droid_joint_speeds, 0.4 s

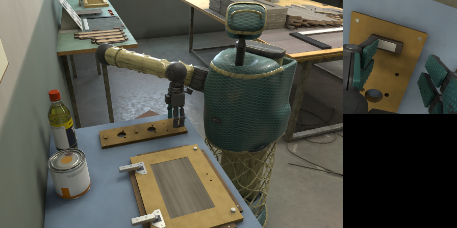R joints 112 42 97 137 116 92 -55, 430 -62 64, 2 0 -100, 47 88 1, 71. Torso joints 515. Base. Camera 1223 708 778, -60 -60 -53, -71 71 0

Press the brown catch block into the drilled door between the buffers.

[0.01, 0.14, 0.00, 0.09, 0.02, 0.01, -0.03, 0.37, 0.000, 0.000, 0.000, 0.000]
